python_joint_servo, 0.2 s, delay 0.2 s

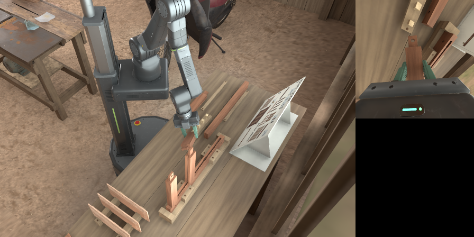R joints 56 44 106 14 10 26, 270 -413 903, 22 -25 -94, 97 -7 25, 40. Torso joints 534. Base. Camera 193 -1267 2072, 1 63 -77, 100 -4 -1
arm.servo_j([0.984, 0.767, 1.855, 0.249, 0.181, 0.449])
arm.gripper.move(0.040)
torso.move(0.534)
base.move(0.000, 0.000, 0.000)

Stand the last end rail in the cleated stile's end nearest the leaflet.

arm.servo_j([0.885, 0.760, 1.947, 0.202, -0.121, 0.358])
arm.gripper.move(0.030)
